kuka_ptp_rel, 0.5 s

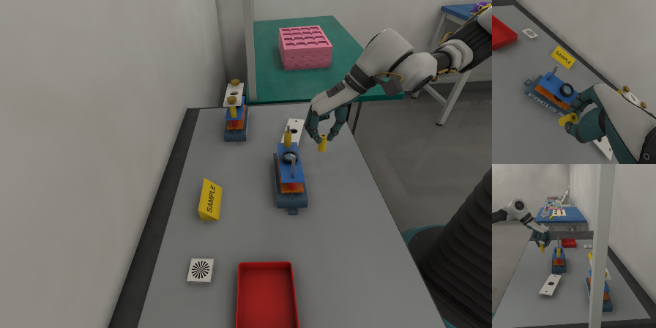R joints 3 29 99 4 -73 43, 450 -443 136, 0 0 -100, 80 -60 0, 13, tips 15 32 124, 24 60 125, 7 60 126, -10 42 57, -22 41 52. Torso joints 425. Base. Camera 898 -111 538, -39 -63 -67, -81 58 -7

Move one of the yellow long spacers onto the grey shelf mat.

PTP_REL {A1 -5.39, A2 -3.18, A3 -8.57, A4 -4.24, A5 13.43, A6 1.87}
GRIP(0.0)
